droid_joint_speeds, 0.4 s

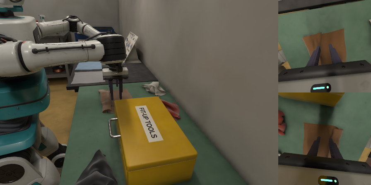R joints 94 10 -105 86 95 -76 -3, 454 -4 67, 0 0 -100, -98 20 0, 36. L joints 98 32 -112 93 -84 72 136, 489 162 67, 0 0 -100, 98 -21 0, 36. Torso joints 360. Base. Camera 215 -765 511, 40 79 -46, 90 -43 3

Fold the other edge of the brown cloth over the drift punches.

[-0.12, -0.04, 0.05, -0.61, 0.03, -0.06, -0.55, 0.78, -0.17, -0.31, 0.09, -0.81, 0.12, 0.07, -0.48, 0.76, 0.000, 0.000, 0.000, 0.000]
